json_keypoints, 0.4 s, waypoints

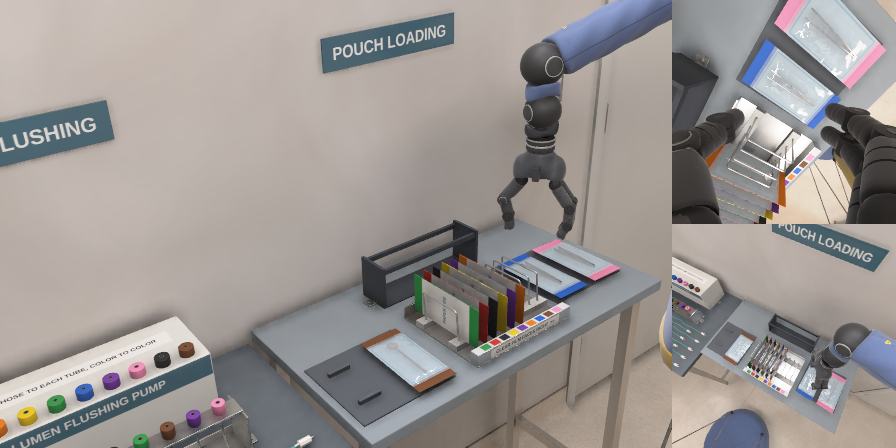R 560 -414 149, -1 1 -100, -97 -24 1, 93, tips 0 -59 177, 15 57 178, -15 57 178. Base. Camera 21 936 859, 57 -69 -44, -79 -61 -6
{"arm": {"points": [561.2, -415.3, 268.6, 614.5, -400.8, 148.0, 504.6, -427.9, 149.3], "thumb": [0.0, -58.5, 177.0], "index": [15.2, 57.3, 178.3], "middle": [-15.2, 57.2, 178.2]}, "base": [0.0, 0.0, 0.000]}

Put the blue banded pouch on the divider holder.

{"arm": {"points": [557.4, -433.7, 225.9, 597.4, -394.2, 105.6, 515.5, -472.8, 106.2], "thumb": [0.0, -58.8, 177.0], "middle": [-15.2, 57.6, 178.2]}}
